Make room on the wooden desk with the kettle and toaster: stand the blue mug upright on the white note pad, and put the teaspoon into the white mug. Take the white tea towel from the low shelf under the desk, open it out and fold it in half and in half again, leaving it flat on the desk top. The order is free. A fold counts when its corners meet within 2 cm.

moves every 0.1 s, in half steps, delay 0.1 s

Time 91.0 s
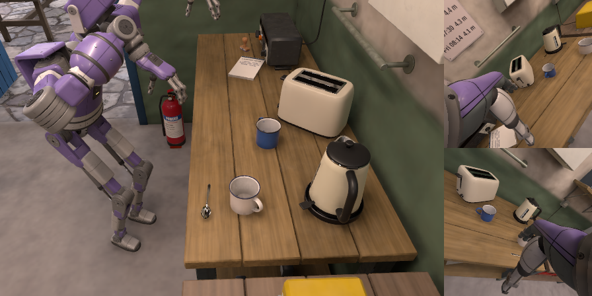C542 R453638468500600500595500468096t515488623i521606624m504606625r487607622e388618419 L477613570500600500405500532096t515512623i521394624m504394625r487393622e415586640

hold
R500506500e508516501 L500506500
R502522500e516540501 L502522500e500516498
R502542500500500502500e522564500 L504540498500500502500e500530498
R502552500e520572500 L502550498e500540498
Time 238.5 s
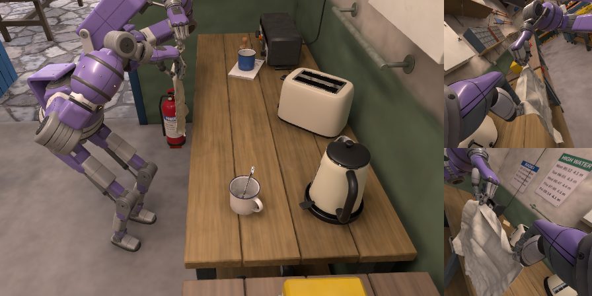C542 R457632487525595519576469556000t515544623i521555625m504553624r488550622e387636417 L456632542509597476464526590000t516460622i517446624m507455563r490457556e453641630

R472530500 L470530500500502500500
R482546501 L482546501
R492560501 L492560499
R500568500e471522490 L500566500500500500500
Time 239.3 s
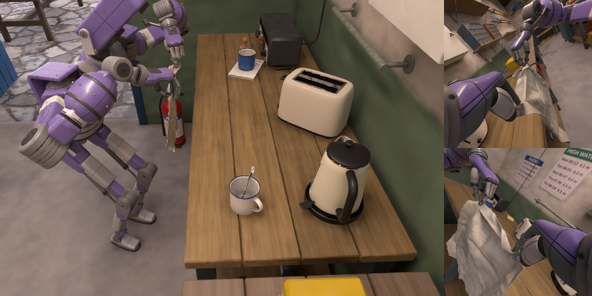C542 R453652487525595518577470555000t515544623i521555625m504553624r488550622e377644413 L451652542509597476465526590000t516460622i517446624m507455563r490457556e444649640

R568562503496510504500 L566562503
R570558504496512504500 L570558504
R572556504496514504500 L574556502502500500500
R576556504498516506500 L578556502504500500500e511520489
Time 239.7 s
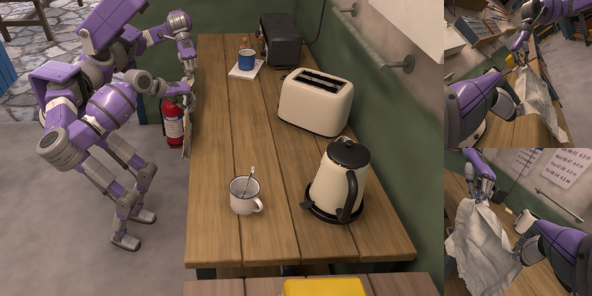C542 R468666487522597514583474550000t515544623i521555625m504553624r488550622e390650417 L466666542509597476465525590000t516460622i517446624m507455563r490457556e440655643

R580554504498518506500e558514527 L580554500506500500500e519520483
R582552505498518504500e562512533 L582554503506498500500
R582552505496518504500e559514535 L582552503506498502500
R582552507498520504500e559516539 L582552503506500502500
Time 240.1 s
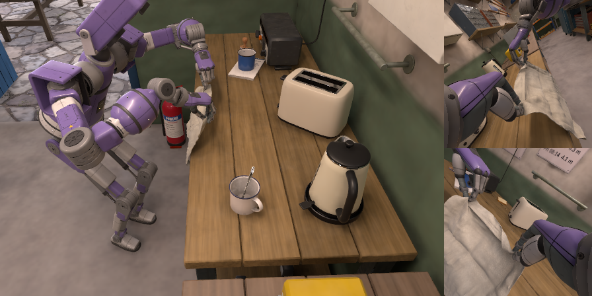C542 R484678488519598509589479540000t515544623i521555625m504553624r488550622e403653423 L483678543508598480464521591000t516460622i517446624m507455563r490457556e444660638

R582550507498522506500 L582550501506500502500
R582546505498522506500 L580546500506498500500
R580542504498522506500 L578542502508496501500
R578536502498524506500 L576538502508494503500
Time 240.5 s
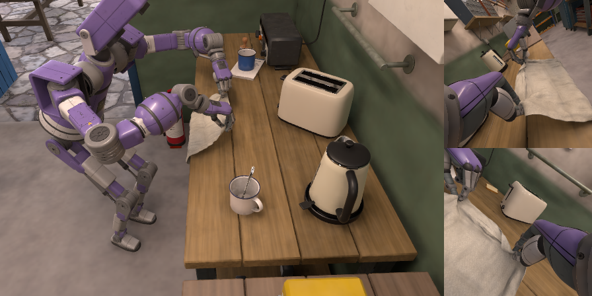C542 R501688489515599505595484526000t515544623i521555625m504553624r488550622e415656433 L500688543506599484464517592000t516460622i517446624m507455563r490457556e450666631

R576532502498526506500 L576532500508492503500
R576530502499526508500 L576532500508492503500
R576530502499526508500 L574530502508492501500
R574530502500524506500 L572530502508494501500
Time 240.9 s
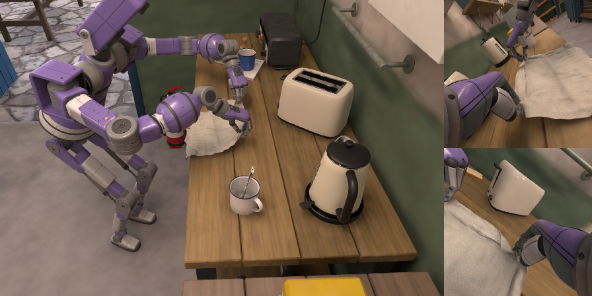C542 R515694489511599502599489512000t515544623i521555625m504553624r488550622e424657443 L513694543504599489459511591000t516460622i517446624m507455563r490457556e455668624

R564526503498520504500e540494571 L560528501506496500500
R554524502498516504500 L550526500506496500500
R542520499500510502500 L540522501
R532520501500506502500 L534518503502498500500
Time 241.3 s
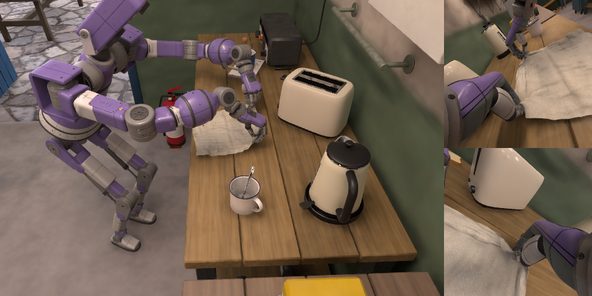C542 R529701490506600500600494496000t515544623i521555625m504553624r488550622e434657461 L527701544503600495456506590000t516460622i517446624m507455563r490457556e461669612

R522514500500504500500 L524514502
R516508501 L514508499
L506504500
hold
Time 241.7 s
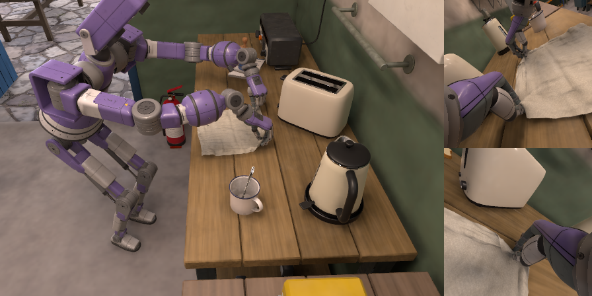C542 R534704490505600500600495494000t515544623i521555625m504553624r488550622e436658466 L532704544502600495456506589000t516460622i517446624m507455563r490457556e462669609

L500500500
hold
hold
R500502498 L500500500502508500500
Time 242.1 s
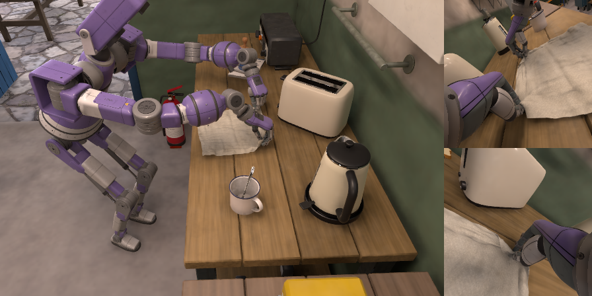C542 R534704490506600500600494494000t515544623i521555625m504553624r488550622e436658466 L532704544503600495455506589000t516460622i517446624m507455563r490457556e462669610

R500504500 L500502500502518500500
R500506500 L502502500502528500500
R500506500 L502504500504536502500
R500506500 L500504500504540502500
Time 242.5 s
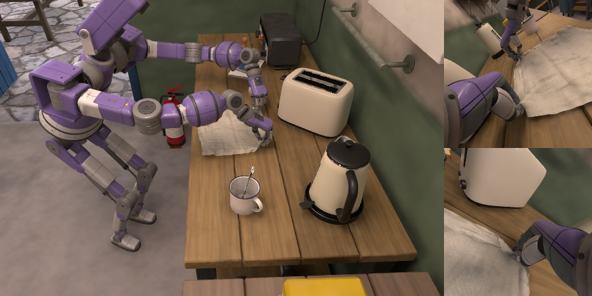C542 R534705490506600500600494494000t515544623i521555625m504553624r488550622e436658466 L532704544501600496472504596000t516460622i517446624m507455563r490457556e464668604

R500506498 L500504500504540500500
L500504500504540500500
L500504500506538500500
L500502500504532500500
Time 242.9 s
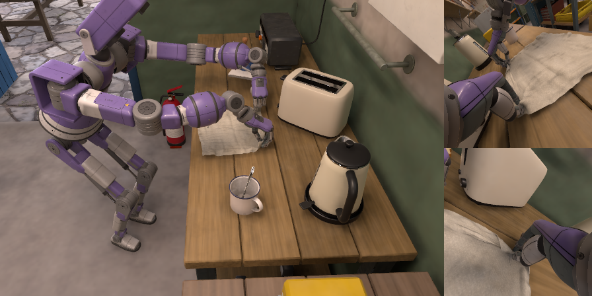C542 R534706490506600500600494494000t515544623i521555625m504553624r488550622e436659466 L532705544500600499501501600000t516460622i517446624m507455563r490457556e468664594

L500502500504522500500
L500502500502512500500
L500500500
hold
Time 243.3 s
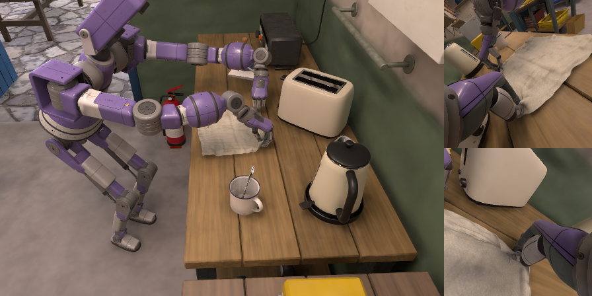C542 R534706490506600500600494494000t515544623i521555625m504553624r488550622e436659466 L532706544500600500511500599000t516459622i517446624m507455563r490457556e469662588

hold
hold
L500502502
L500504502
L500506500
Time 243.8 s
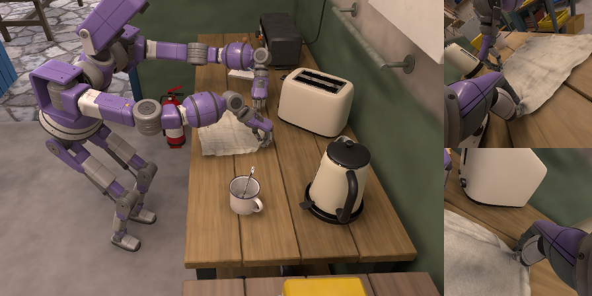C542 R534706490506600500600494494000t515544623i521555625m504553624r488550622e436659466 L532706544500600500511500599000t516459622i517446624m507455563r490457556e469662589

L500504500i503515494
L500500504t501490497i502510496m500500502r500501502
L501496508t500501500i499500500m499500504r500503506
L501498510t498510502i497492501m499502508r500501507
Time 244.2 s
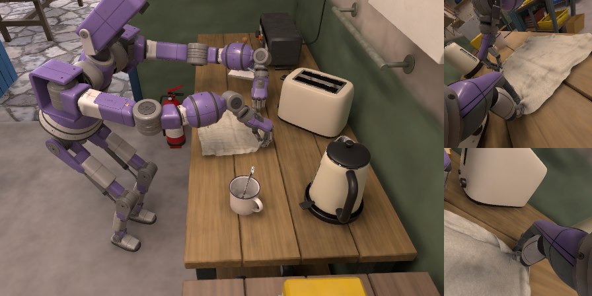C542 R534706490506600500600494494000t515544623i521555625m504553624r488550622e436659466 L532706545500600500511500599000t516459622i517445624m507455565r490458558e469662589

L501502508t499510502m500501506r500501506
L501504508t499514502i499489501r500501505
L500504506t500505501i499496501m500500502
L499506508t500508500i500493500m500500502
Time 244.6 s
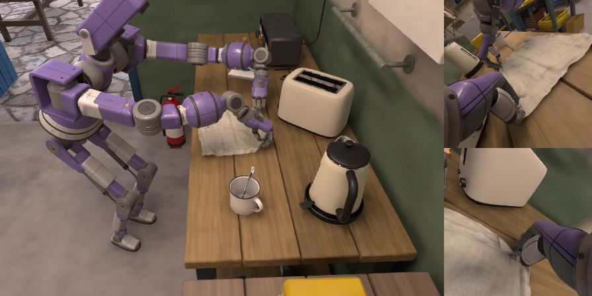C542 R534706490506600500600494494000t515544623i521555625m504553624r488550622e435659466 L532706546500600500511500599009t515470624i515436625m507456571r490460565e469662589

L501506508t500507500i500494500
R502500502 Lt500507500i500494500m500500502
L500506502t501507500i500495500m500500502
hold
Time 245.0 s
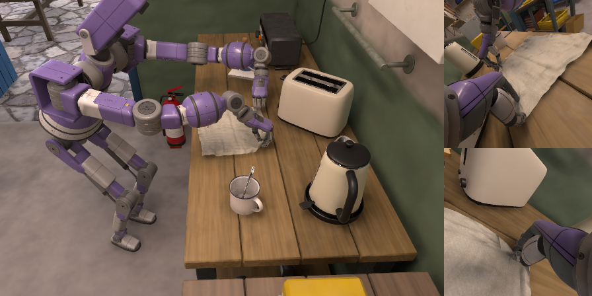C542 R534706490506600500600494494000t515544623i521555625m504553624r488550622e436659466 L532706547500600500511500599016t515475624i515431625m507457573r490460566e469662590

hold
Lt500502501
Rt502516493i499488496 Lt500494500i500505500m500500499r500500499
Rt501508496i500495497m500502499r499506501 Lt501487498i501512498m500500497r500500497
R502498498500502498500t500491500i500507500m500512501r500511500 Lt502482496i502517496
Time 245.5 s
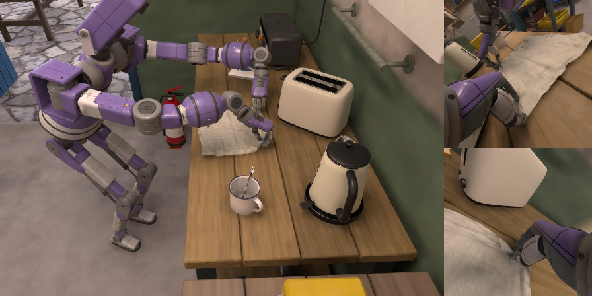C542 R534705490506600500600494494000t515544623i521555625m504553624r488551622e436659466 L532706547500600500511500599012t515472624i516434625m507456573r490460565e469662590

R504498498498502494500t500479501i500516500m500516501r500522501 Lt501487497i501512497m500500497r500500497
R506498498499500492500t500476502i500517501m501514501r500517500 Lt500496499i500504499m500500497r500500497
R506498498499500492500t500483501i500512500m500510500 Lt499503502i499497502m500500497
R506496498501500492500t500494500i500504500m500505500r500504499 Lt499505502i499496502m500500497r500500497
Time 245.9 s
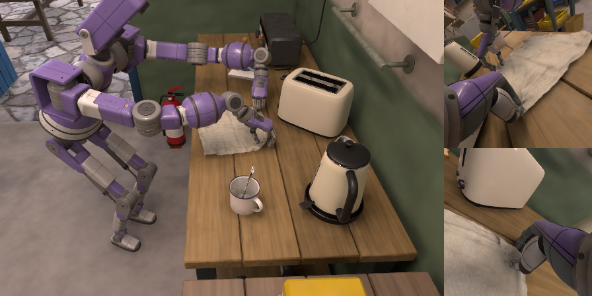C542 R535705489510599499599489493034t515522624i521572625m504570625r487571622e435659465 L532707547500600500511500599000t516461621i516444622m507456569r490460561e469662590

R506496498501500492500 Lt499505502i499495502m500500497r500499498
R504498498499500492500 Lm500500498
R504498498498500494500r500501500 Lm500500501r500499501
R504500500500500496500 Lt500503501m499500503r500500502
